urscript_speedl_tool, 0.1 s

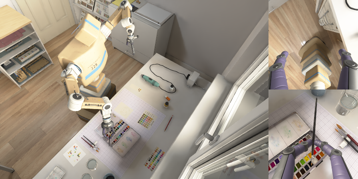R -159 1328 428, 9 81 -58, -99 1 -14, 2, tips 0 -9 146, 0 9 146. L -9 1230 1292, 0 100 0, 45 0 -89, 126, tips 0 75 146, 0 -74 147. Base. Camera 1406, 2 84 55, 100 -2 0

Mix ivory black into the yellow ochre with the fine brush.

speedl(in_tool([-0.025, -0.005, 0.020, 0.00, 0.00, 0.00]), a=5) # right
rq_move(255) # right
set_thumb([0.000, 0.000, 0.000]) # right
set_index([0.000, 0.000, 0.000]) # right
speedl(in_tool([0.000, 0.000, 0.000, 0.00, 0.00, 0.00]), a=5) # left
rq_move(0) # left
set_thumb([0.000, 0.000, 0.000]) # left
set_index([0.000, 0.000, 0.000]) # left
set_base([0.000, 0.000, 0.00])
